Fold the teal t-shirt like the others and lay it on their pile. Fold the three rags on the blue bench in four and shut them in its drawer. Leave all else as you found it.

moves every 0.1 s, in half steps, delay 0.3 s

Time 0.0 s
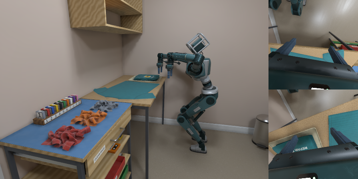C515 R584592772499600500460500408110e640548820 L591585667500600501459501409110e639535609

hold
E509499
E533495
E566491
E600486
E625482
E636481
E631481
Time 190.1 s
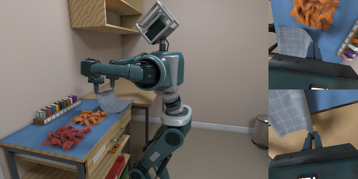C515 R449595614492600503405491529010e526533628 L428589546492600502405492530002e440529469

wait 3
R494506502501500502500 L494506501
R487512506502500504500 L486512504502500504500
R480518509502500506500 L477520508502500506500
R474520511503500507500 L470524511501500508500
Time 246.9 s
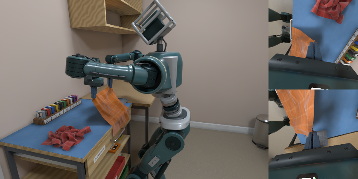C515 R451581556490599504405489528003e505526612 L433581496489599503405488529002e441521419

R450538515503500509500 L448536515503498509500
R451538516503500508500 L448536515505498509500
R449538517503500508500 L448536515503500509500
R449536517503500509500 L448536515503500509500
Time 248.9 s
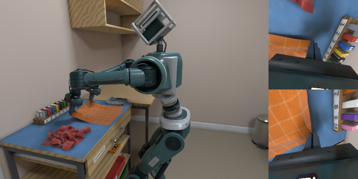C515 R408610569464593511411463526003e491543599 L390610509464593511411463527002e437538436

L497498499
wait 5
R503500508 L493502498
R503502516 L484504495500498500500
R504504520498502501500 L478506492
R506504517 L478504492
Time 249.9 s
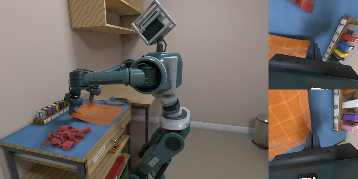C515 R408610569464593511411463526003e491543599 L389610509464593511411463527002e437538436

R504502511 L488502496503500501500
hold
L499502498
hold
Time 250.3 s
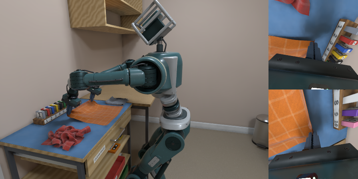C515 R409611572464593511411463527003e493543601 L386611508464593510411463527002e437539436

hold
hold
R506494500 L508490497
R514486497 L515482495
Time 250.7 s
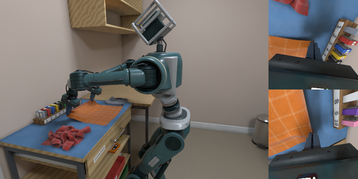C515 R409611573464593510411463527003e493543602 L385611508464593511411462526002e437539436

R522476495501500502500 L525470492498500501500
R529472492e517476520 L531464492
R535470491 L539460489
R541472491502500499500 L546460487e505468471
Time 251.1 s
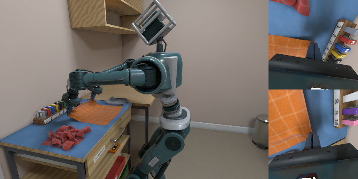C515 R411609573464593510411463527003e494543603 L387609507464593511411462526002e437538434

R542472488 L552464485
R544474487 L554466486
R544476487 L554468486
R546478487 L558470485
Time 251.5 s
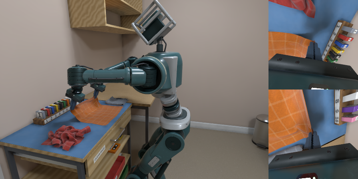C515 R417604571463592511412462527003e498538607 L395602505464593511411462527002e438533429

R548480486 L560476484
R549486484 L559482482
R549496484500498500500 L558492483e507488483
R548504486501498502500 L558504483501500502500
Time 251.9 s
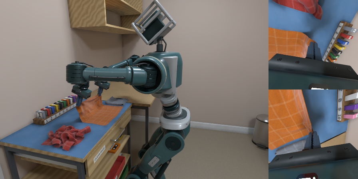C515 R427599568463592511412462527003e503535611 L406595502463592511411462527002e439528423

R548514486501500504500 L558518483
R550520485501500504500 L559526482501500504500
R550526485501500504500 L558534483
R548530486501500504500 L556536484499500504500
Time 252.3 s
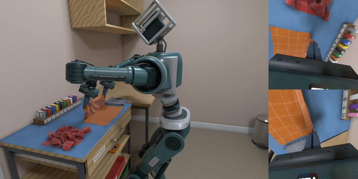C515 R439597565462592511412461526003e507534614 L420593498463592511412461526002e441526418

R544532485501500504500 L549538484499500504500
R540532487501500504500 L546540487501500504500
R538536487502500506500 L544544487501500504500e496524508
R537540490502500506500 L542546488501500504500e495526510
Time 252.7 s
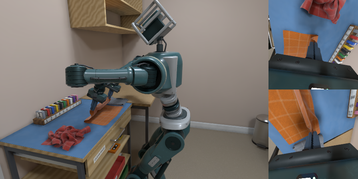C515 R448602562460591512413458526003e511537616 L431599495460591511413459526002e441530416

R531538492501500504500 L536546488501500504500
R527536493501500504500e501520497 L530544490501500504500
R519530494 L523534494501500504500
R513524496501500502500 L515526495
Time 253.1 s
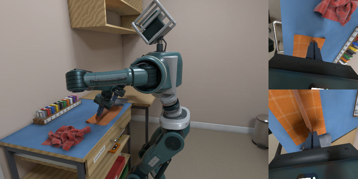C515 R457611559456589513415455526003e513542617 L441610492457590512414455526002e440535417

R508512497 L508514497
R502504499 L502506499
R500500500
hold
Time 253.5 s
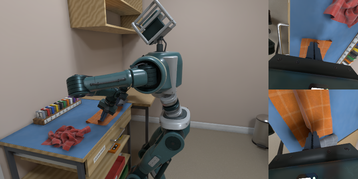C515 R461617558455588513416453526003e513546617 L446616490455589513415454526002e440541418

R500500500
R502504499 L499506498
R504510499 L499514498
R506514498 L500518500
R504514499 L498516501501500502500
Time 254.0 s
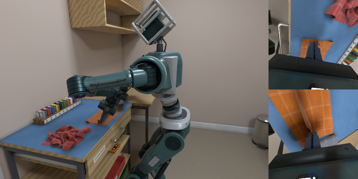C515 R461617558455588513416453526003e513546617 L446617490456589513415454526002e440542419

R502508499 L500510500
L500504500
hold
hold
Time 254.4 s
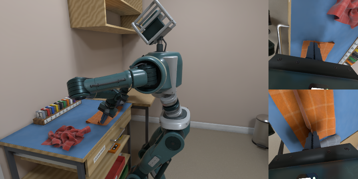C515 R462619558455588513416453526003e513548617 L445620490455588513415453526002e440544419

R500500500500500500510 L500500500500500500510
R502498499500500500505 L500500500500500500506
R502498499501500502510 L502498499500500500511
R504496499 L504496501
R514496497501500496516 L512496498499500496509
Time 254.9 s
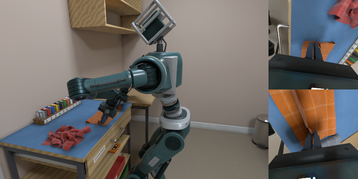C515 R462619557455588513416453526011e513548616 L446620490455588513415453526009e440544419

R528496495498500488500 L523496494497500491500
R540494493494500483504 L532492489494500483504
R551492494493500479500 L539488489495502478500
R547478497492500477500 L534474489492506477503
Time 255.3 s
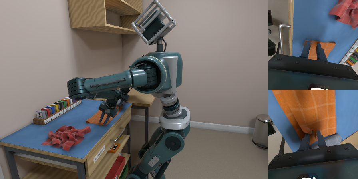C515 R464619557456589514415454526025e513548617 L447620490457589513415455526023e440544419

R534456499493500479500 L522452489491512480500e502450487
R519444506494500483504e511454509 L509442491491518484500e502444480
R509450509495502485500e511458509 L504452492492524488500
R505460515496506489500e515472508 L497466492493528492503
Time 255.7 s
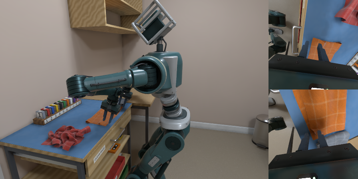C515 R474615556470595509409469527029e516545618 L454616487471595509410470530030e440541417

R503464520497506491500 L492472494494532494500
R504466524497506492500 L489472497494532494500
R504468526497506492500 L489474497494532494500
R503468528497506492504 L486476496494532494503
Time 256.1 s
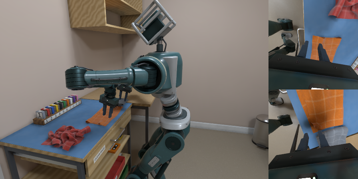C515 R476605558480598506407479530033e519538621 L455606486480598508415479548033e442532413

R502468531497506492500 L480478498494534494500
R499472536497506492503 L479480501496534493500
R499474540495506491500 L475482500496532495500
R497476543495506491500 L473484501494532496503
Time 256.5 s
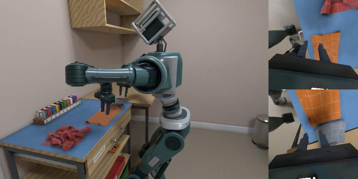C515 R476598564485599505407484534037e525534623 L452601485487599507428486568036e444527410

R497480547497506492500 L469486502494532494500
R494482551497506492500 L465488503494532494500
R491486554497506492500 L461490503494534496500e497490511
R489488556497506492503 L460492505494532496500
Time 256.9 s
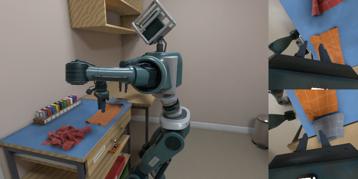C515 R476593573492600503408491539038e532532625 L447597485493600505445492583039e445525408

R489492554497506492500 L460494505496528495500
R490496546498504494503 L464496506496524495503
R491498537501502496500 L470500504497518497500
R493500523499502498500 L482500502497512499500
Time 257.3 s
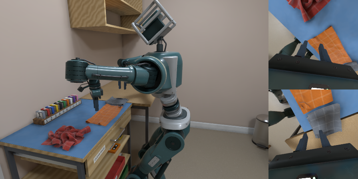C515 R474590584497600501410497543041e537532626 L438595486498600502466498594039e444524410

R497500509 L492500501
hold
R500500500
hold
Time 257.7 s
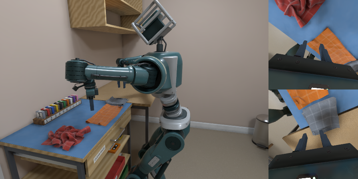C515 R472589591500600500411500545042e539532626 L433594487500600500477500597042e443524413

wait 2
R494504487502504499497 L501504502500504500500
R489508472502510499491 L501506504500510500500
R482514458500516500500e461494492 L500510506500516500500
R478518448500520500493e452494489 L499514509502520499500
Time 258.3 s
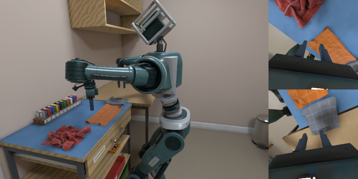C515 R472589591500600500411500545042e539532626 L433594487500600500477500597042e443524413

R474524441500524500500e439500482 L499518511502524499500
R473532437500526500493 L502522512503526501500
R475536439500528500500 L503526514503526501500
R478540440500528500492 L503526514502528499500
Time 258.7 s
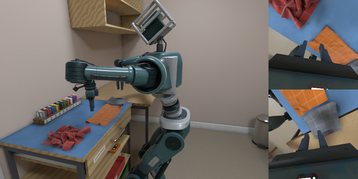C515 R469592583500600501416500554026e531531625 L433596488500600500487500599042e442525414

R479542444500528500500 L503528514500528500500
R481546449500526500500 L503530514500526500500e493510517
R484550453501518502497 L503532516502520499500e494510519
R487552456501508502490 L504534518504516501500
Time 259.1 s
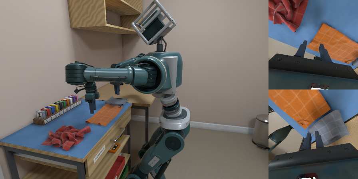C515 R464599570501600501428500569011e518533620 L433602491500600501507499600042e441528417

R490554463 L503534516503512501500
R492552469 L503532514502510499500
R493544479e480518484 L502526512502508499500
R495532485e485510488 L503520509
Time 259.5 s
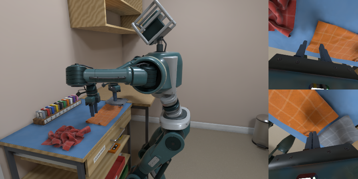C515 R460610560501600501438500579000e508539615 L434608494501600502523498597042e440531420

R497516492
hold
R500500500
hold
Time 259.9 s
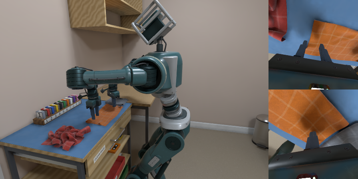C515 R459618555500600501438500579000e503543611 L435614496501600503528497596042e439534423

hold
R506504504
R513508508
R521510512
R527510516
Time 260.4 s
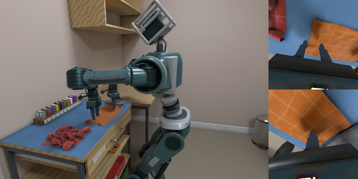C515 R459620554500600501438500578000e503543611 L435614497501600503528497596042e439534423

R533508523
R539504529
R539500529
R537498528
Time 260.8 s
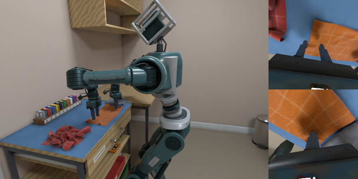C515 R464622557500600501438500578000e506544613 L435614497501600503528497596042e439534423

R528492522
R520484516
R513470515500498500500
R509460514499494498510
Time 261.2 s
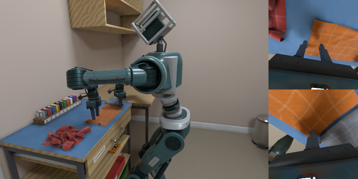C515 R471622563500600500438500579000e515543618 L435614497501600503528497596042e439534423

R505458515499492498508
R504462518500488500509
R505466522500486500500
R504466524500486500504
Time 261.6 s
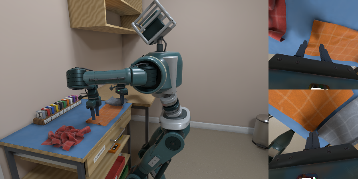C515 R474615566500600500436500577005e520541621 L435614497501600503528497596042e439534423

R504466526500486500500
R504466526500486500503
R504468530499488498500
R503470533499488498504e528482508
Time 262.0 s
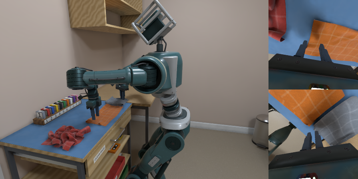C515 R475608571500600500429500570012e525537623 L435614497501600503528497596042e439534423

R503470535500486500500
R502472537500486500503
R503474539500486500500
R501474542500486500503
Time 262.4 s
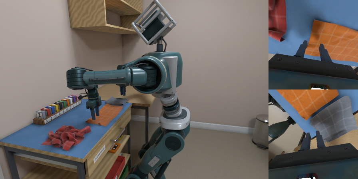C515 R476601577500600500422500563019e531534625 L435614497501600503528497596042e439534423

R501474546500486500500
R499478547500488500503
R499482547500488500500
R497484543500490500500
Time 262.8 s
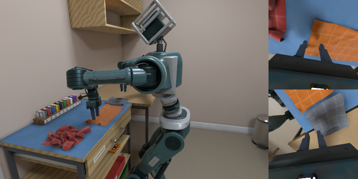C515 R476595586500600500416500554025e538532626 L435614497501600503528497596042e439534423

R499488534500492500500
R500492525500494500500
R500496513500496500500
hold
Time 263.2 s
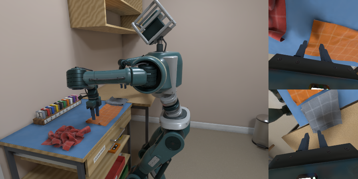C515 R476592594500600500412500548028e543532627 L435614497501600503528497596042e439534423

hold
L503512501500502500500
L505522503
L507526502
L506524500
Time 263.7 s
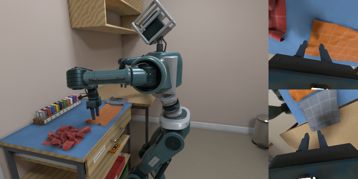C515 R476591598500600500411500545028e545532627 L435614497501600503528497596042e439534423

L506524500
L505524503
L505516503
hold
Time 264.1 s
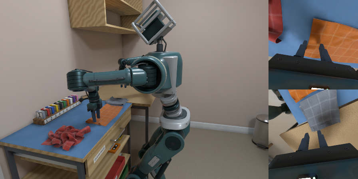C515 R476591598500600500411500545028e545532627 L436619497501600503529497596042e438537424

hold
hold
L497502499
L498504501
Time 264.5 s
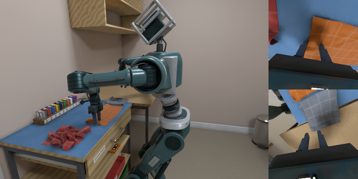C515 R476591598500600500411500545028e545532627 L437623497501600503529497596042e438539425

L500506500
L500508500
L500508500
L500508500
L500510500
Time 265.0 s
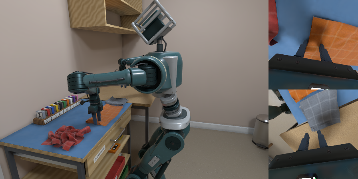C515 R476591598500600500411500545028e545532627 L437623497501600503529497596042e438539425

hold
R498502501 L500508500
hold
hold
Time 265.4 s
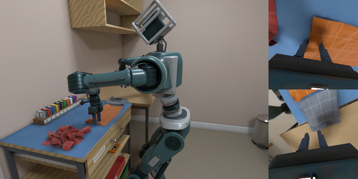C515 R476591598500600500411500545028e545532627 L437624497500600503529497596042e438539426

hold
L500506500500500500495
L501506502
L501506504502500499495
L503508503
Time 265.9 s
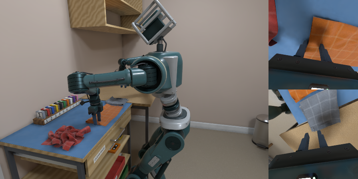C515 R476591598500600500411500545028e545532627 L437624497501600503529497596042e438539426

L503508503499500498495
L504508505499500498500
L502506506500500500495
L502508506502500499500
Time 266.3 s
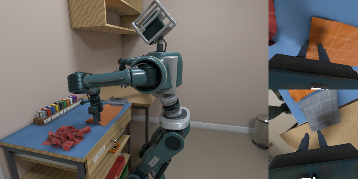C515 R476591598500600500411500545028e545532627 L437624498500600504529496596030e438540426

L503508503501500497495
L503506503
L503506501500500500495
L501508504
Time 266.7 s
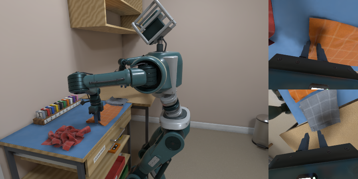C515 R476591598500600500411500545028e545532627 L437624499501600505529495596020e438540426

L501508504500500500496
hold
L503508503497500499496
L504508505
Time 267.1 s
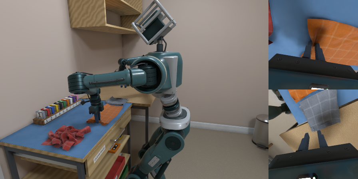C515 R476591598500600500411500545028e545532627 L437624500501600505529494596012e438540427

L502506506
L502506506
L502506506
hold
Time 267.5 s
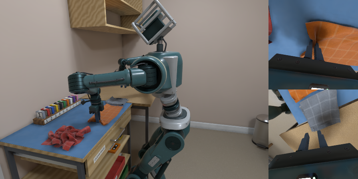C515 R476591598500600500411500545028e545532627 L438624500501600504529496596008e438540428

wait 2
L501504504
L503502503
L501500504
L501498502
